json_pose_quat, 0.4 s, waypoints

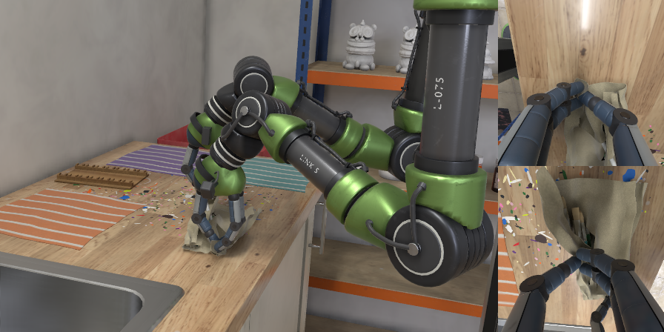R 476 -51 981, 5 0 -100, -99 -16 -5, 0, tips 0 -8 145, 12 2 146, -12 4 147. L 402 71 935, -2 0 -100, 100 1 -2, 0, tips 0 5 146, 12 -4 147, -12 -3 147. Base. Camera 86 950 1330, 28 -92 -27, -95 -30 5
{"right": {"position": [0.476, -0.051, 0.981], "rotation": [0.016, -0.761, 0.648, -0.020], "gripper": 0.000, "thumb": [0.000, -0.008, 0.145], "index": [0.012, 0.002, 0.146], "middle": [-0.012, 0.004, 0.147]}, "left": {"position": [0.402, 0.071, 0.935], "rotation": [0.007, -0.705, -0.709, 0.007], "gripper": 0.000, "thumb": [0.000, 0.005, 0.146], "index": [0.012, -0.004, 0.147], "middle": [-0.012, -0.003, 0.147]}, "base": [0.000, 0.000, 0.000]}

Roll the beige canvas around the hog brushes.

{"right": {"position": [0.478, -0.051, 0.980], "rotation": [0.019, -0.758, 0.652, -0.016], "thumb": [0.000, 0.005, 0.138], "index": [0.012, -0.007, 0.141], "middle": [-0.012, -0.008, 0.141]}, "left": {"position": [0.399, 0.075, 0.935], "thumb": [0.000, -0.015, 0.134], "index": [0.012, 0.012, 0.139], "middle": [-0.012, 0.013, 0.139]}}
